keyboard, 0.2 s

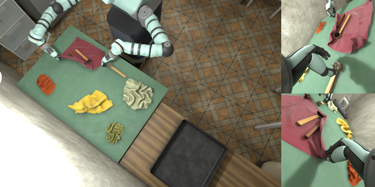R -604 1219 577, -1 100 0, 68 1 -73, 0, tips 9 35 105, 18 38 104, 5 44 106. L -236 1191 522, 0 100 0, 91 0 42, 44, tips 12 -11 105, 18 -68 105, 3 -68 106. Base. Camera 1245, -1 97 25, 100 1 0

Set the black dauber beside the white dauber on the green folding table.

L> a9 r5 w3 q2 x5 thumb 1 -4 -1 index 0 3 0 middle 0 4 -1
